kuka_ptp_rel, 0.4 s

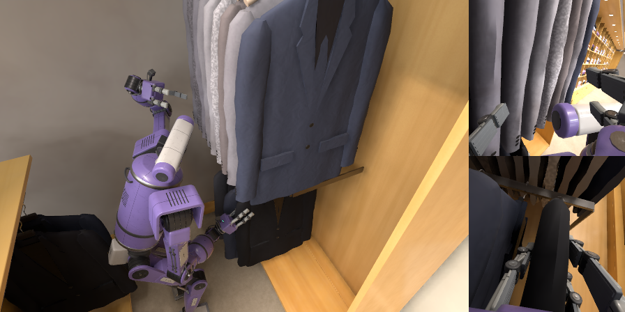R joints 14 6 -38 83 -144 -68 -47, 444 -10 833, 85 -3 53, -4 -100 1, 45. L joints 51 90 81 131 -53 79 65, 224 189 1488, 65 -76 -7, -67 -61 42, 128. Torso joints 433. Camera 67 -913 2100, 26 70 -66, 93 -38 -4

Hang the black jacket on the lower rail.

R: PTP_REL {A1 -2.69, A2 0.61, A3 -1.78, A4 0.60, A5 -0.94, A6 -2.04, A7 0.26}
R: GRIP(35.3)
L: PTP_REL {A1 0.09, A2 0.14, A3 0.20, A4 -0.02, A5 0.12, A6 0.07, A7 0.19}
